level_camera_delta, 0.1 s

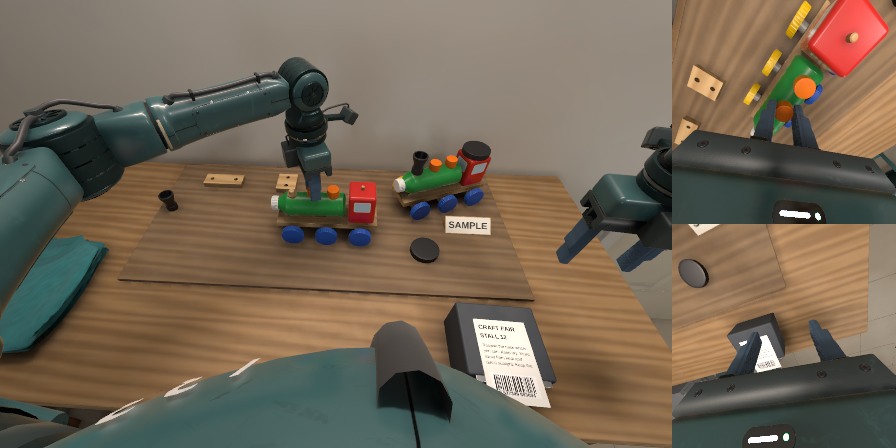R 350 338 239, 1 100 1, 99 0 -17, 67. L -45 410 453, 2 100 2, 34 1 -94, 23. Base. Head 10 49. Camera 528, 0 75 66, 100 0 0

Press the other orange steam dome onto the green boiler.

R500500502500500500500 L498502500500500501477 B500500500 E499500
